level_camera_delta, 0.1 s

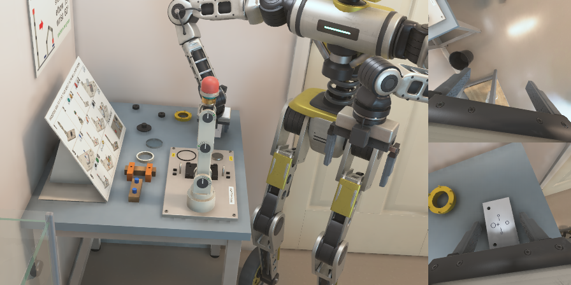R 69 919 1639, 5 83 56, 100 0 -8, 76. L 336 583 906, 0 100 0, 84 0 -55, 110. Base. Camera 936, 4 51 86, 100 -8 0

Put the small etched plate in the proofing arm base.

R500500500500500500466 B500500500
